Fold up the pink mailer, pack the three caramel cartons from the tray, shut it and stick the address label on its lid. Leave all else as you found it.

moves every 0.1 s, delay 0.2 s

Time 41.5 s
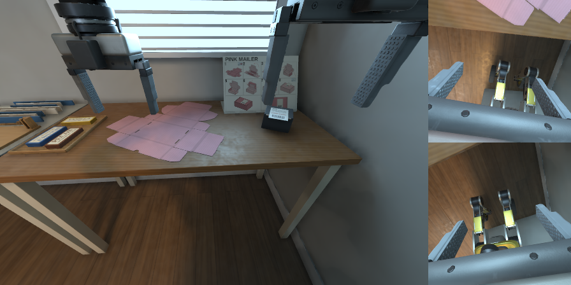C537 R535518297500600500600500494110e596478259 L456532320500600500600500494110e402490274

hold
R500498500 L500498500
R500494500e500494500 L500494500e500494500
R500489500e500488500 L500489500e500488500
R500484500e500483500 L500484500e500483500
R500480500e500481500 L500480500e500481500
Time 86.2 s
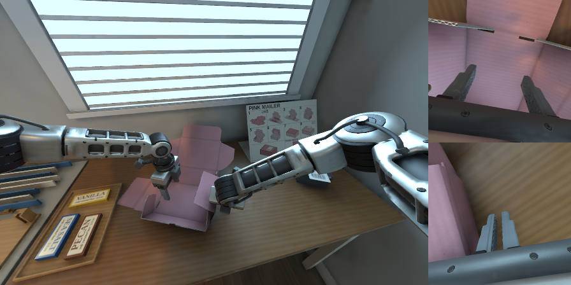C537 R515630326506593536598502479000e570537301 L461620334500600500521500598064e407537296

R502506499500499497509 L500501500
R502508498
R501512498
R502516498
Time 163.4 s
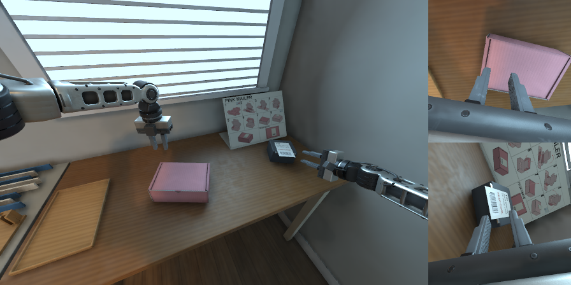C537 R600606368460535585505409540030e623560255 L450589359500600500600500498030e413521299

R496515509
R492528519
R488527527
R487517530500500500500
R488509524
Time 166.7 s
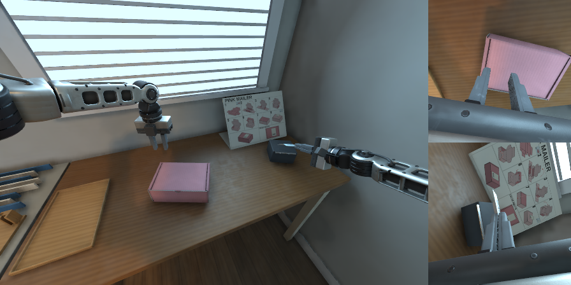C537 R587594371459536584505409541000e624550258 L450589359500600500600500498030e413521299

R447501488
R448500489500499500500
R447500488500498500500
R447501488
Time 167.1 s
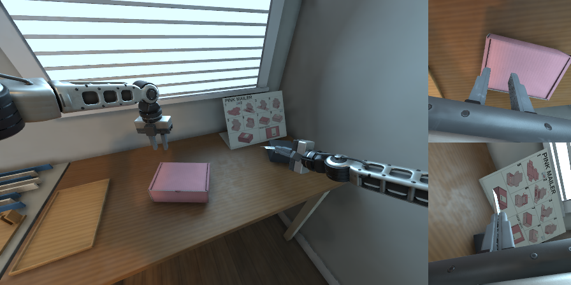C537 R564594366458535583504409541000e622546264 L450589359500600500600500498030e413521299

R448501488500498500500
R448500487
R447500487500499500500
R447501487500499500500
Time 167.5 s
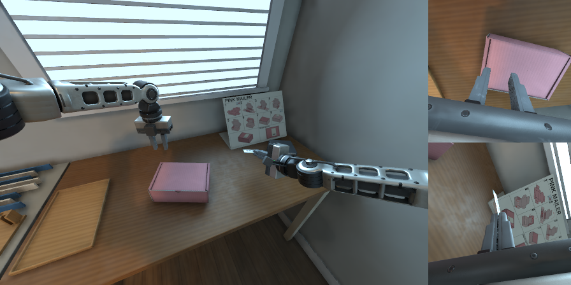C537 R541594360456535582503409541000e616545273 L450589359500600500600500498030e413521299

R448501487500498500500e471505525
R448502486
R448502486500499500500
R448502486500499500500
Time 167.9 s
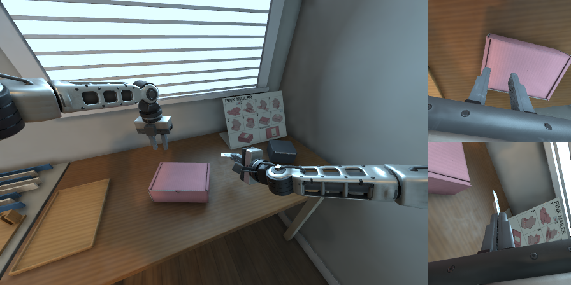C537 R517594354454535581502409541000e604548284 L450589359500600500600500498030e413521299

R448501487500498500500e460508519
R448501486e457507517
R448502486500499500500e455509513
R451502487e458509509
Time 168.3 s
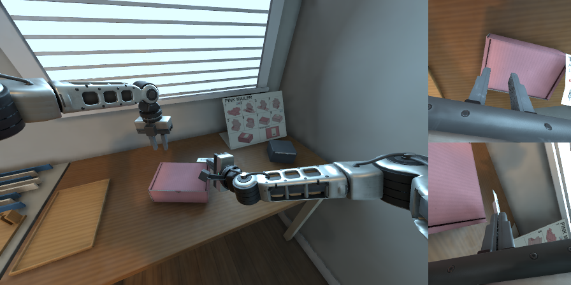C537 R494595348452535581501409541000e587553293 L450589359500600500600500498030e413521299

R471500492500499500500
R491500497
hold
hold
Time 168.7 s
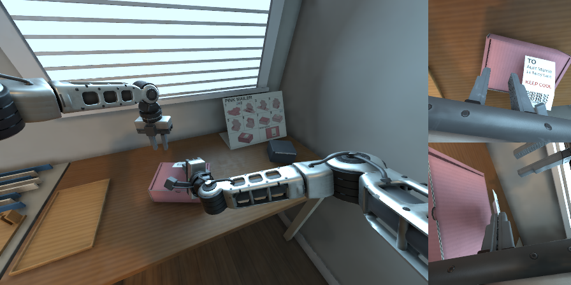C537 R475596343452536580500409541000e571556297 L450589359500600500600500498030e413521299

hold
hold
R501500500
R501501500
